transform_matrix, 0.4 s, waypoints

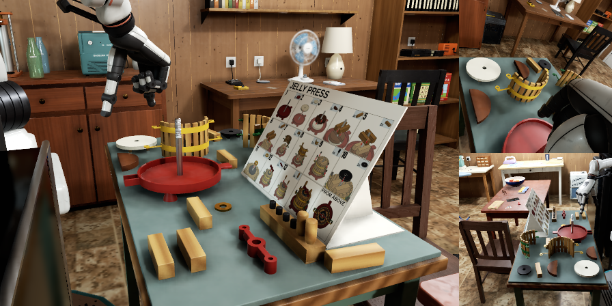R 351 -121 240, -11 11 -99, 82 57 -3, 97, tips 21 -16 175, 22 143 178, 9 62 106, -14 57 93, -31 55 85. Base. Camera 142 -1034 414, 44 84 -31, 89 -46 0
matrix: -0.564 0.818 -0.114 0.351 0.810 0.574 0.114 -0.121 0.159 -0.028 -0.987 0.240; gripper: 0.097; thumb: 0.021 -0.016 0.175; index: 0.022 0.143 0.178; middle: 0.009 0.062 0.106; ring: -0.014 0.057 0.093; little: -0.031 0.055 0.085
base: 0.000 0.000 0.000

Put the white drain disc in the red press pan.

matrix: -0.737 0.652 -0.178 0.382 0.637 0.758 0.140 0.013 0.226 -0.010 -0.974 0.185; thumb: 0.021 -0.015 0.175; index: 0.022 0.148 0.176; ring: -0.014 0.057 0.094; little: -0.030 0.056 0.085
